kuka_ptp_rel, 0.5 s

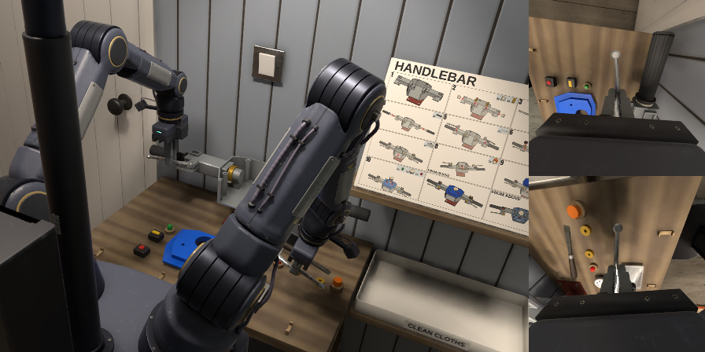R joints 2 28 -14 123 12 20 62, 400 -226 100, 17 25 -95, -99 1 -17, 8. L joints -16 49 -27 73 0 60 89, 579 222 165, 0 0 -100, 100 2 0, 7. Torso joints 560. Base. Camera -473 -458 850, 81 31 -50, 40 -91 9

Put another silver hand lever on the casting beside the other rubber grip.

R: PTP_REL {A1 -13.49, A2 0.83, A3 -5.16, A4 -20.34, A5 -6.04, A6 21.17, A7 15.48}
R: GRIP(0.0)
L: PTP_REL {A1 -0.36, A2 0.60, A3 -0.37, A4 0.40, A5 -0.40, A6 -0.91, A7 0.54}
L: GRIP(0.0)
